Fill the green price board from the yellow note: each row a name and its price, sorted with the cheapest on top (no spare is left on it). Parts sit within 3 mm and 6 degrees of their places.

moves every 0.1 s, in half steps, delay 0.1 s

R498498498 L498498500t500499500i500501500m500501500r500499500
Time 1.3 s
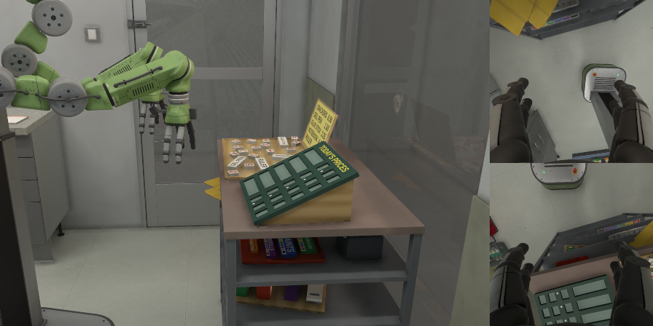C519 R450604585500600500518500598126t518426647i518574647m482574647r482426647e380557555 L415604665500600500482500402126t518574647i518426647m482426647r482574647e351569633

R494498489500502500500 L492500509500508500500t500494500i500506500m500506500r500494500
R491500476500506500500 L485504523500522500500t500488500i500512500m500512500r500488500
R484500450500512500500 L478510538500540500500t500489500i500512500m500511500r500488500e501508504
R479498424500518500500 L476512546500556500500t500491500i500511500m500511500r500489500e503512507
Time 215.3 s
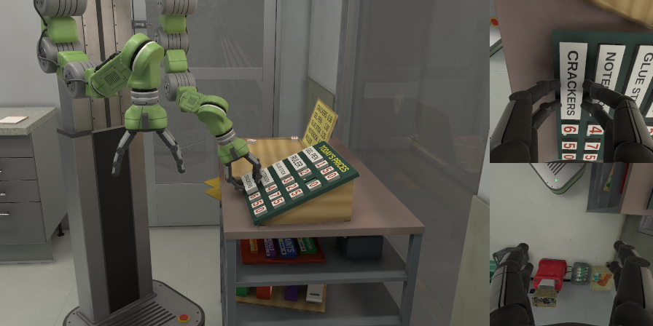C519 R443588505500600500599500516126t518426647i518574647m482574647r482426647e393546560 L502629587542590506589457513029t518523645i518478645m482478645r482522645e441566653

hold
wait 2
Lt500491497i500514495m500515495r500485495
Lt500501500i500501500m500501500r500499500
Li500499500m500499500r500501500
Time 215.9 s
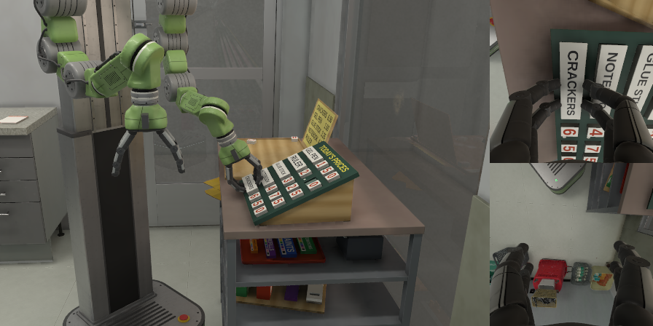C519 R443588505500600500599500516126t518426647i518574647m482574647r482426647e393546560 L502630587542590506589457513030t518524646i518477646m482477646r482523646e441567653

Lt500501500i500499500m500499500r500501500
Lt500501500i500499500m500499500r500501500
hold
Lt500502500i500498500m500498500r500502500
L496498502
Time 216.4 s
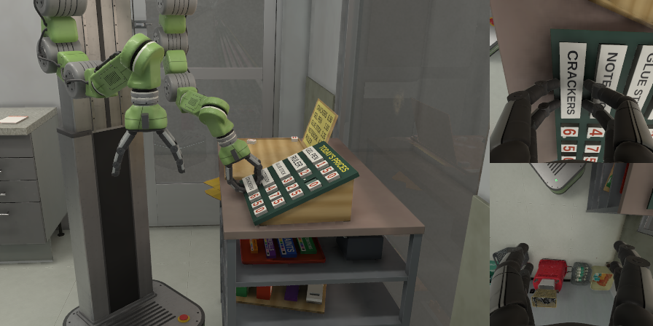C519 R443588505500600500599500516126t518426647i518574647m482574647r482426647e393546560 L502630587542590506589457513034t518525646i518475646m482475646r482525646e441567653

L490490500t500501500
L486478500t500501500i500498500m500498500r500502500
L490466506500500510500t500501501i500499501m500499501r500501501
L501458518501496526500
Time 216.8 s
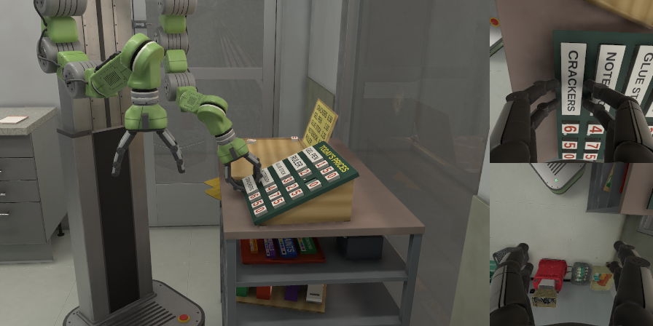C519 R443588505500600500599500516126t518426647i518574647m482574647r482426647e393546560 L501628587542590505589457513038t518527646i518473646m482473646r482527646e441566653

L515456532501492542500
L526460547502488552500
L534464563502482554500
L541464577502476550500
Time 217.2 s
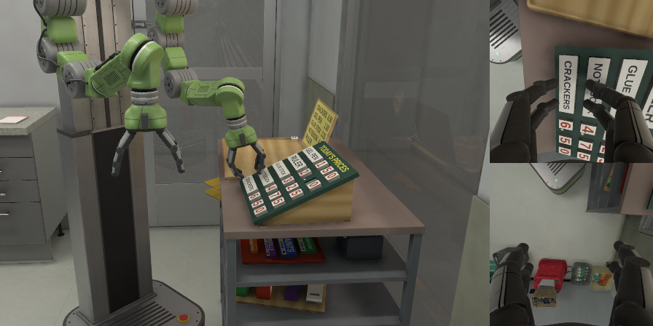C519 R443588505500600500599500516126t518426647i518574647m482574647r482426647e393546560 L502620593518598507597481518039t518528647i518472647m482472647r482528647e444562650

L545466591499472538500
L547470602499470522500e528468503
L546478611500470510500
L544482613500470504500
